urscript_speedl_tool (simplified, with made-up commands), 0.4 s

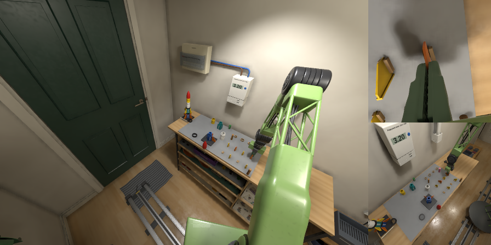R 580 883 633, 0 100 0, 74 0 -68, 2. Base. Camera 931, 0 63 78, 100 0 0

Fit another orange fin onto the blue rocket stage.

speedl(in_tool([-0.004, -0.026, -0.172, 0.00, 0.01, -0.09]), a=5)
rq_move(255)
set_base([0.000, 0.000, 0.000])
